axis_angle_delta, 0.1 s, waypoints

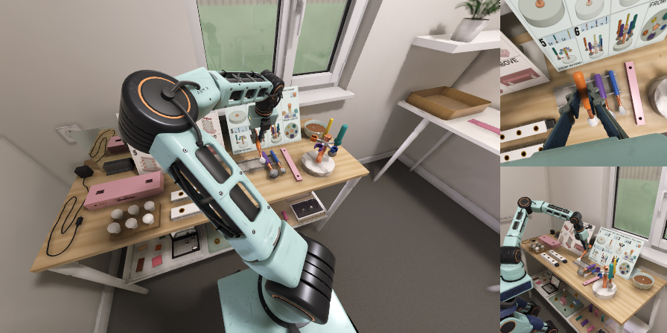R 560 -108 167, 35 -2 -94, -2 -100 1, 18. Base. Head -18 47. Camera -4 110 623, 65 -21 -73, -31 -95 0

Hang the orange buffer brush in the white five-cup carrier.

position: -0.3 -5.2 2.6; rotation: -0.04 -1.00 -0.03 12.7; gripper: 0.0
base: 0.0 0.0 0.0
head: 0.1 0.1
